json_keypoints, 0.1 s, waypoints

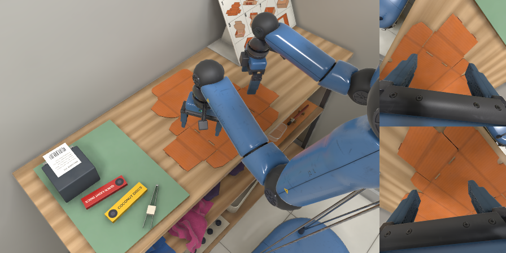R 549 -122 142, 11 -1 -99, -79 61 -9, 94. L 510 140 141, 11 -1 -99, 84 54 9, 94. Base. Camera 74 564 890, 47 -41 -78, -67 -74 -1
{"right": {"points": [535.8, -120.4, 260.8, 593.5, -156.3, 146.6, 503.5, -87.1, 136.4]}, "left": {"points": [497.0, 140.5, 260.4, 557.4, 170.4, 145.9, 461.9, 109.0, 136.2]}, "base": [0.0, 0.0, 0.000]}

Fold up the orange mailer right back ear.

{"right": {"points": [537.3, -123.7, 259.8, 594.5, -159.0, 145.2, 504.8, -89.2, 135.7]}, "left": {"points": [498.3, 138.1, 260.1, 558.2, 168.5, 145.6, 463.3, 106.0, 136.1]}, "base": [26.3, -71.2, 0.070]}
